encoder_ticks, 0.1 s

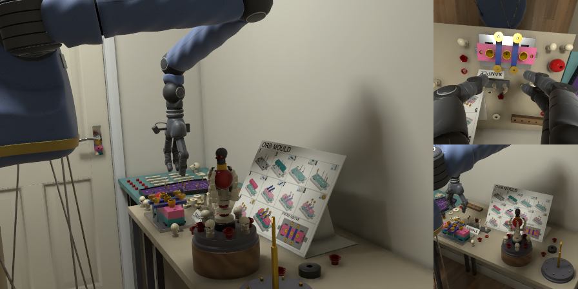R joints 98 10 -112 122 -69 -4 109, 514 82 187, -1 0 -100, -1 100 0, 70, tips 0 -47 177, 15 45 178, -15 45 178. Torso joints 837. Base. Camera 53 -1442 505, 37 92 -15, 92 -38 -5
3158,2162,779,3435,1267,2005,3286,70,0,-47,177,15,45,178,-15,45,178,837,0,0,2048

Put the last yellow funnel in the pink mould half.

done
